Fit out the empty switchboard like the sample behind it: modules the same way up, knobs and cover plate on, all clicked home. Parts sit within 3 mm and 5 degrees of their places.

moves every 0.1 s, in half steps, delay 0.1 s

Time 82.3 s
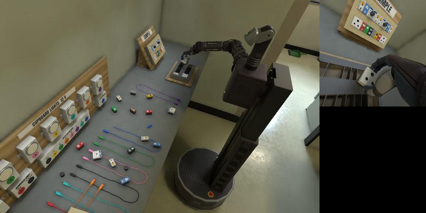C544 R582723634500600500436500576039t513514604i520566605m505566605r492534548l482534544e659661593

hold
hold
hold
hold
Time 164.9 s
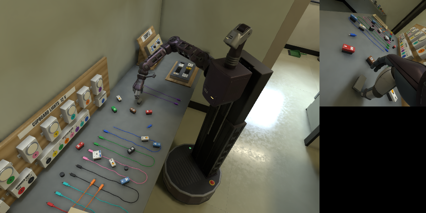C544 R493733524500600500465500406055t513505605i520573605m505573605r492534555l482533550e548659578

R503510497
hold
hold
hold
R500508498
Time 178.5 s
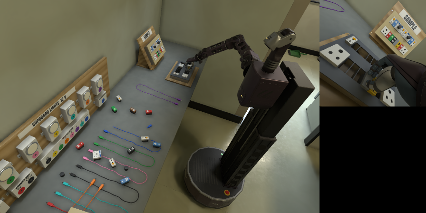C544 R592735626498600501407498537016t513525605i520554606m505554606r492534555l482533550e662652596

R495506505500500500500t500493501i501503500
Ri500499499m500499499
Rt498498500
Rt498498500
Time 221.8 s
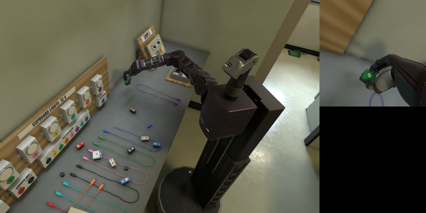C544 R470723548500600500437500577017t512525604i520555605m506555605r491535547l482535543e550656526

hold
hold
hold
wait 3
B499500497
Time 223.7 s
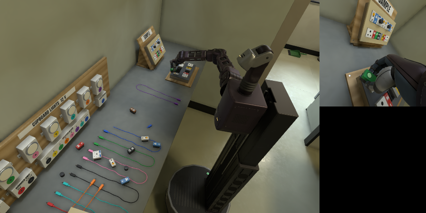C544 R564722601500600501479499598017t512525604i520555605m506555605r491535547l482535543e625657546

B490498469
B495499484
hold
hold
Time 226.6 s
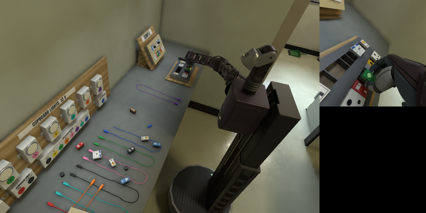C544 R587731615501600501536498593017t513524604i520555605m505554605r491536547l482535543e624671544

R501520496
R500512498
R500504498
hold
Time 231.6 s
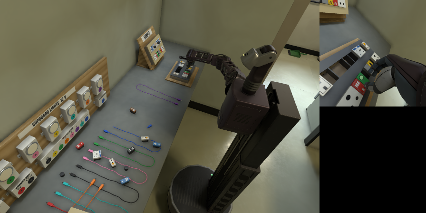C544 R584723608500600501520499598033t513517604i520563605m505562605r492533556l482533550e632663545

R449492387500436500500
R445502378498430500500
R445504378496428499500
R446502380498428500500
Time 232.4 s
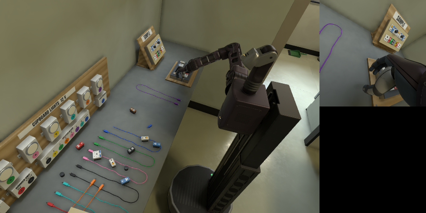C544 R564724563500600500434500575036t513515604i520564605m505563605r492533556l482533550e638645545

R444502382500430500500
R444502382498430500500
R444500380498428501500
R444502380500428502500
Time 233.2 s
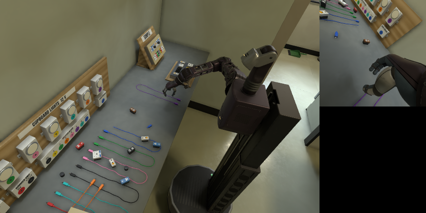C544 R541725513500600500402500479036t513515604i520564605m505563605r492533556l482533550e627674543

R446502382500430500500
R446500382500430500500
R446500382500430502500
R447502385500430502500
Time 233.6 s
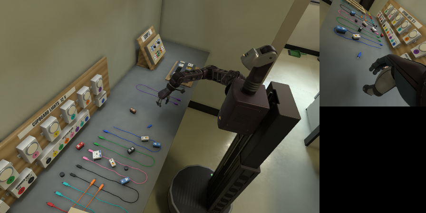C544 R531725492500600500420500440036t513515604i520564605m505563605r492533556l482533550e608686535

R448502383500430500500
R446502382500430500500
R446500382500432500500e382492433
R448502383500430502500e381470429
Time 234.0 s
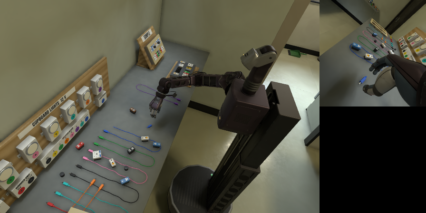C544 R518726465501600500464500407036t513515604i520564605m505563605r492533556l482533550e584690522

R447502385500430502500e382454418
R449502387500434502500e389446406
R456512401500442502500e406450402
R469528431500460502500e440472416
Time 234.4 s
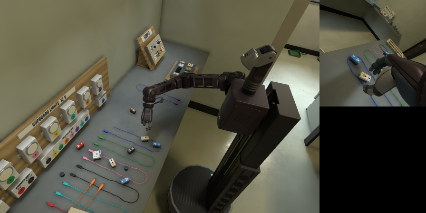C544 R509727445500600500505500400036t513515604i520564605m505563605r492533556l482533550e561680503

R485538461500476502500e467490441
R494536484e489500471
R499526498
hold
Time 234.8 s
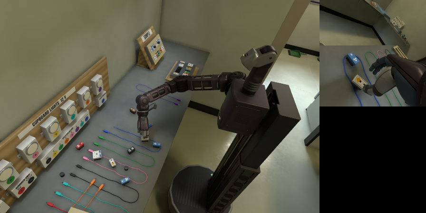C544 R507734440500600499515499401036t513515604i520564605m505563605r492533556l482533550e557679495

hold
R503500497502500500500
hold
hold
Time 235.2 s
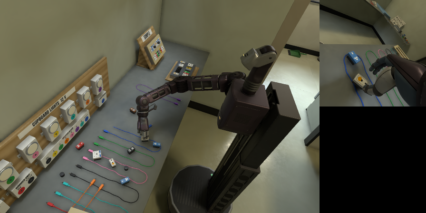C544 R507735440500600500515500401036t513515604i520564605m505563605r492533556l482533550e557679495

hold
hold
R502498500
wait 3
R502510499
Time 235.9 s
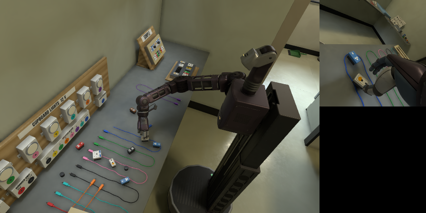C544 R507735440500600500515500401036t513515604i520564605m505563605r492533556l482533550e557679495

R504522499500502500500
R505536497
R505542497500502500500
R503538497
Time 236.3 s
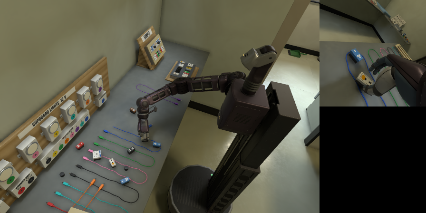C544 R507741440500600500514500401036t513515604i520564605m505563605r492533556l482533550e558683493

R501526496t500506500i500495500m500494500
R500514498t500512500i500488500m500488500
Rt500512500m500488500
R502502499t500506500i500494500m500497500
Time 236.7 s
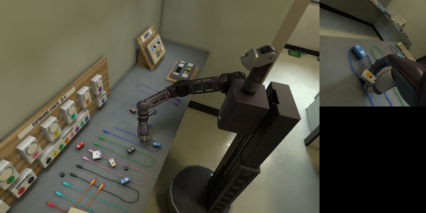C544 R507745440500600500514500401019t513523605i521554606m505554606r492533556l482533550e558684491

Rt500504499i499500500m500499499r500500499
Rt501509497i499499499m500497498r500500498l500500498
Rt501511496i499497498m500495497r500500497
Rt501510497m500495498l501500498
Rt501511497i499494499m500493498r500500498l501500498
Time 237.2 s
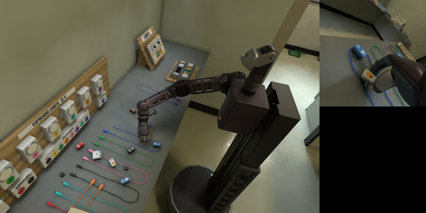C544 R507745440500600500514500401018t513525604i520555605m505555605r492533553l482533548e558685491

Rr500500498
R500490498r500500498l500500498
R500474498r500500498l500500498
R500446498
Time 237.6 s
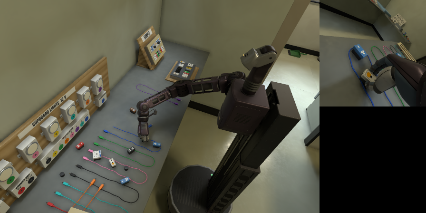C544 R507744440500600500514500401017t513524604i520555605m506554605r492533551l483533546e558684492

R500412498r500500498l500501498
R502402499e489450530
R502416499500500498500
R503446497r500501499l500501499
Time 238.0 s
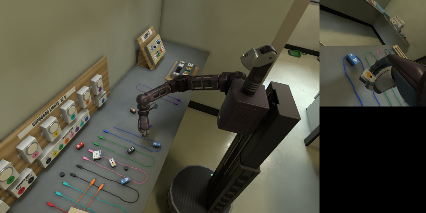C544 R507728440500600500514500401017t513524604i520555605m506554605r492533549l482534544e557675498

R500476498
hold
hold
R503500497r500501499l500501499
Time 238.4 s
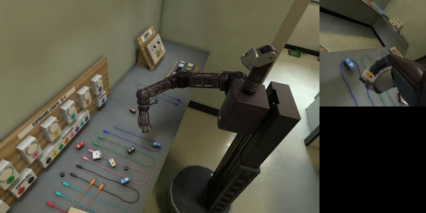C544 R507723441500600500514500401017t513524604i520555605m506554605r492534548l482534543e556674498

B500499499
B503492490
B507480473
Rr499501499 B512467455
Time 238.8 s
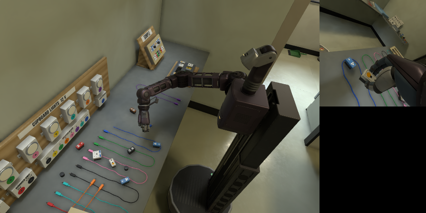C544 R508723447501600501511501401017t513524604i520555605m506554605r492535547l482535542e558674505

B514458443
B515455441
B514458445
B511468456
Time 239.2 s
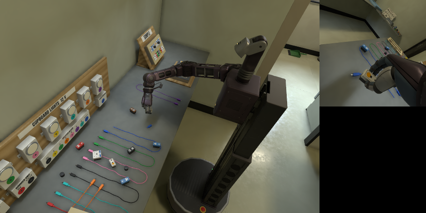C544 R512723489501600500494500400017t513524604i520555605m506554605r491536547l482535542e572674535

R500498490502500500500 B506481474
R499498487
hold
hold
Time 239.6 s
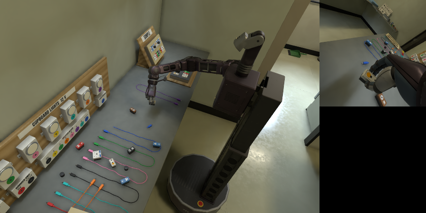C544 R515723498500600500489500401017t513524604i520555605m506554605r491536547l482535542e576674542

hold
hold
hold
hold
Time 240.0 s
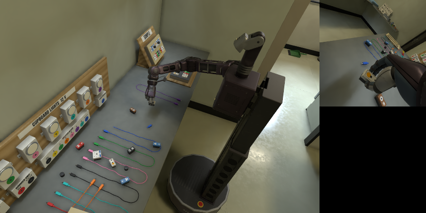C544 R515723498500600500489500401017t513524604i520555605m506554605r491536547l482535542e576674542

hold
R510498517500514500500
R520500544500532500500
R537500577500556500500
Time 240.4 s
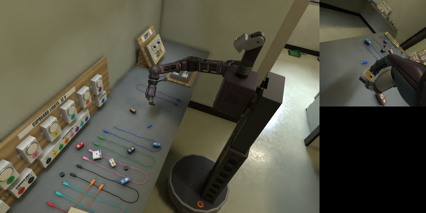C544 R516723502501600500479500402017t513524604i520555605m506554605r491536547l482535542e581674547

R548498602500574500500
R553496613500584500500
R554498618500588500500e618480575
R553498613500586500500
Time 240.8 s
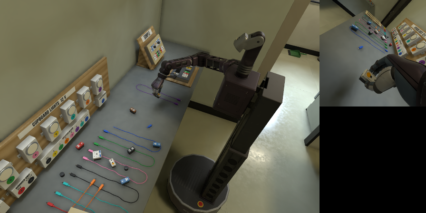C544 R527723525500600500430500429017t513524604i520555605m506554605r491536547l482535542e603672564

R555498616500586500500
R554498618500588500500
R555500616500588500500t500511497i500495498r500501500
R552500617500588500500
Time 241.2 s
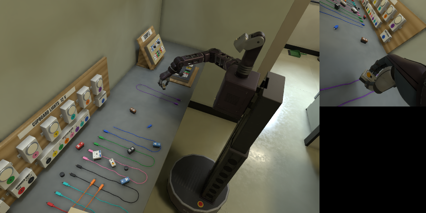C544 R538723550500600500402500482017t513524604i520555605m506554605r491536547l482535542e624669572

R554500618500588498500
R553498615500588498500
R552498617500588500500
R550500617502588500500e526488502
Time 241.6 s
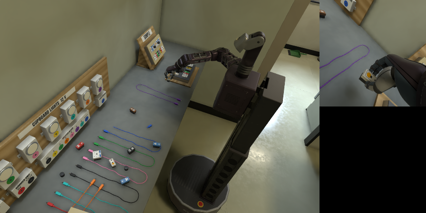C544 R549722574500600499410500543017t512524604i520554605m506554605r491536547l482535542e636668573

R554500620502590499500
R554498620500590498500
R553500615500586500500
R552500619500588500500
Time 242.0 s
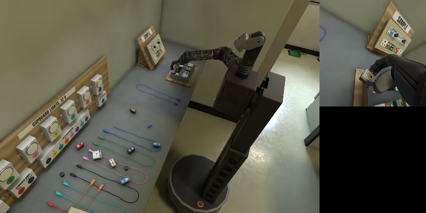C544 R560722599500600500453500588017t512524604i520554605m506554605r491536547l482535542e638666573

R550500617500588498500
R550498617500590498500
R548500610502584499500
R542512590500570498500
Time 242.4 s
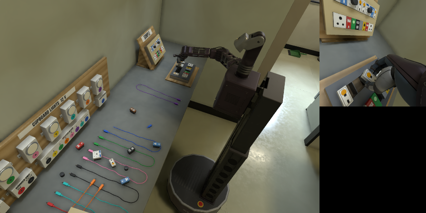C544 R570722624500600500512500599017t512524604i520554605m506554605r491536547l482535542e630668572

R530522565500552498500
R515526532500528498500
R504522509
R499514498500502500500
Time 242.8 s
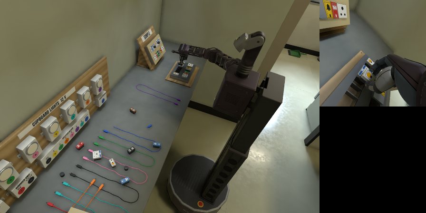C544 R575727633501600500535500594017t512524604i520554605m506554605r491536547l482535542e621671571

hold
Rt501511497i500496499m499493497
R501498496502500500500
hold
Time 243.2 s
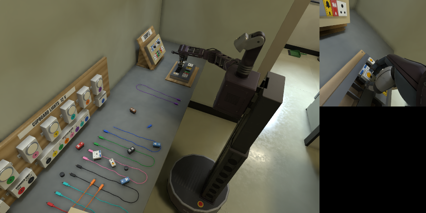C544 R574728633500600500536500593017t512524604i521554605m505554605r491536547l482535542e621671570

R501498496
hold
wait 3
R499498496
hold
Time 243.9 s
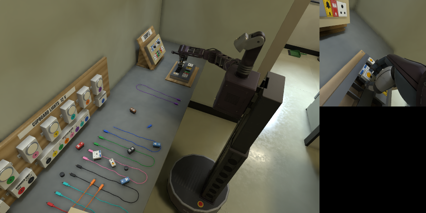C544 R574728633500600500536500593017t513524604i521555605m505554605r491536547l482535542e621671570

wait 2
R500500498
R500506498500498500500
R501514496
R501522496498498500500e492502498
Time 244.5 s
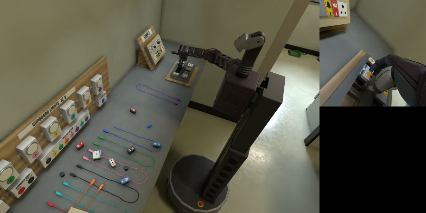C544 R574730633500600500535500594017t513524604i521555605m505554605r491536547l482535542e620672570

R499524498
R499520498500498500500
R501514496
R503508497
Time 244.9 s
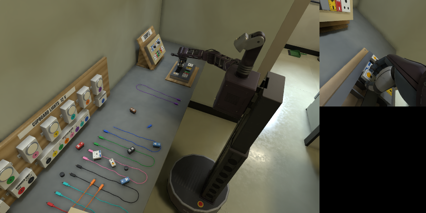C544 R574734633501600499534500594017t513524604i521555605m505554605r491536547l482535542e619673570

hold
hold
hold
hold
Rt501508498i499497499m500495498
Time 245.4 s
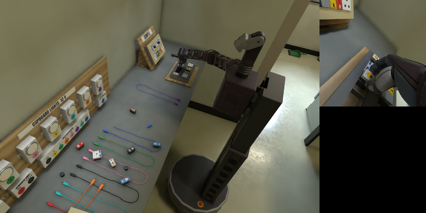C544 R574735633501600500534500594017t513524604i521555605m505554605r491536547l482535542e619673569

R500500498t500503500i500499500m500498500
Rt500499500i500501500m500501500
R500496498t500497500i500503500m500503500
R499490498t500497500i500504500m500504500
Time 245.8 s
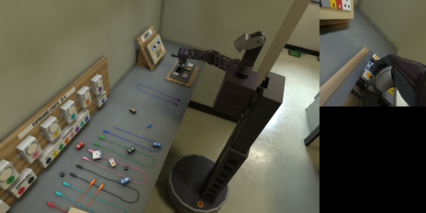C544 R574735633501600500534500594021t513522604i521556605m505555605r491536547l482535542e619673569

R500474498
R501464496t500505500i499496500m500495500r500497509l501497508
R503474497i499496500m500495500
R502490499i499496500m500495500
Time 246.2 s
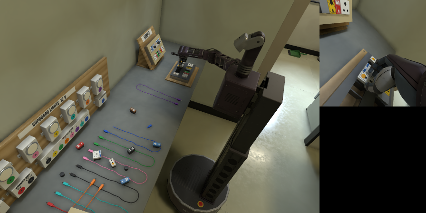C544 R574730633500600500534500594018t513524604i520555605m505554605r492534553l482533548e620671570

R502498500t500504500i500496500m500495500l500500502
R502500500t500504500i500496500m500495500
R500502500498500501500t500504500i500496500m500495500
Rt500504500i500496500m500495500
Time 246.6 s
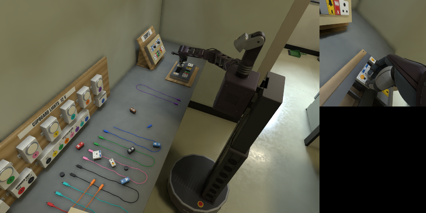C544 R574730633500600498534502594007t513529604i520551605m505548605r491533556l482533550e620671570

R500500498t500504500i500496500m500495500
R500502498t500504500i500496500m500495500
R500510498t500504500i500496500m500496500
R501518496t500504500i500495500
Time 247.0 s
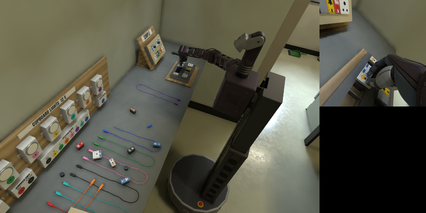C544 R574731633500600498534502594000t513533604i520547605m505543606r491533556l482533550e619672570

R501522496t500504500i500495500
R503526497t500503499i500499499m500498499
R500526498t500508497i499496498m500496498r500501498l500500499
R501528496t501513495i498495498m500494497r500500497l500500498
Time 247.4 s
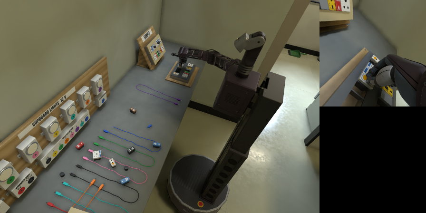C544 R574734633499600499534501594000t513535605i520544605m505541605r491534555l482533550e618673569

R502532499t501513495l501500498
R502532500i499495498r500500498l501500498
Rr500500498l501501498
R502530500l500500499
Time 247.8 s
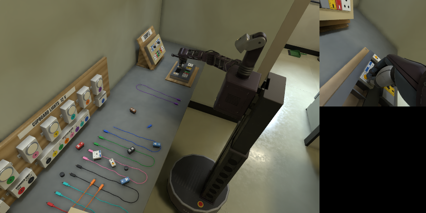C544 R574735633499600499534501594000t513536604i520543605m506540605r492534552l483533547e617674569

R500510500t500508497i499498499m499499499
R502490500t500500499i500502500m500504500r500500502l500500501
R502486500t499494501i500505501m500508501r500501503l500500503
Ri500505501
